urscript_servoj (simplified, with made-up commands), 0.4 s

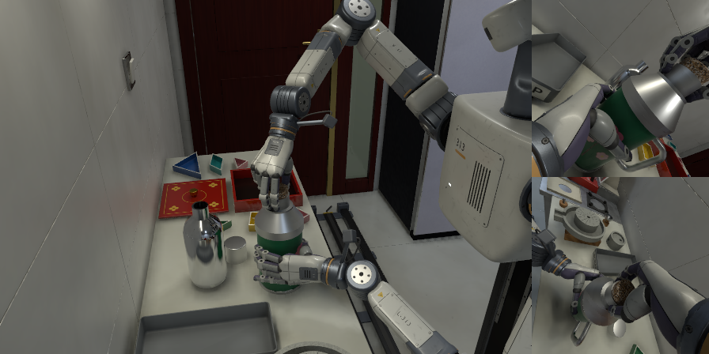R joints 142 39 -144 114 -51 27 170, 504 -127 237, 0 0 -100, 59 81 0, 43, tips 15 17 124, 24 74 125, 6 75 125, -10 41 58, -21 40 53. L joints 23 18 -60 109 -31 -33 145, 506 -123 112, 28 -96 -9, -96 -28 0, 96, tips 2 16 119, 21 -100 123, 4 -100 125, -14 -99 120, -31 -125 83. Torso joints 637. Base. Camera 637 697 750, -11 -87 -48, -99 15 -4
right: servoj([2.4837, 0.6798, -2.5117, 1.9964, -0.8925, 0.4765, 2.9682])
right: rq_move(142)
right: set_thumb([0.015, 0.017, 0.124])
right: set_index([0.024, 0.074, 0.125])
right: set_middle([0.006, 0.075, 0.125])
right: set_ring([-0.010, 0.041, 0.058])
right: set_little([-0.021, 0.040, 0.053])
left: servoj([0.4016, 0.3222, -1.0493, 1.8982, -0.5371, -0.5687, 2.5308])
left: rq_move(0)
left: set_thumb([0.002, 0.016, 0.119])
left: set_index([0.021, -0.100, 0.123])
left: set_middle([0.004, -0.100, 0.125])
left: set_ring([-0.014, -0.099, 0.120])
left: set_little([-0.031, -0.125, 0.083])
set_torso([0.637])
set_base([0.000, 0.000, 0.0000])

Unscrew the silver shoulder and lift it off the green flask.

right: servoj([2.3710, 0.7495, -2.3977, 1.9457, -0.8536, 0.5770, 2.7572])
right: rq_move(185)
right: set_thumb([0.018, 0.054, 0.112])
right: set_index([0.022, 0.055, 0.120])
right: set_middle([0.005, 0.057, 0.119])
right: set_ring([-0.010, 0.043, 0.056])
right: set_little([-0.021, 0.041, 0.051])
left: servoj([0.4058, 0.3223, -1.0502, 1.8956, -0.5274, -0.5707, 2.5316])
left: rq_move(26)
left: set_thumb([0.000, -0.010, 0.123])
left: set_index([0.020, -0.076, 0.124])
left: set_middle([0.004, -0.088, 0.125])
left: set_ring([-0.013, -0.077, 0.120])
set_base([0.000, 0.000, 0.0001])
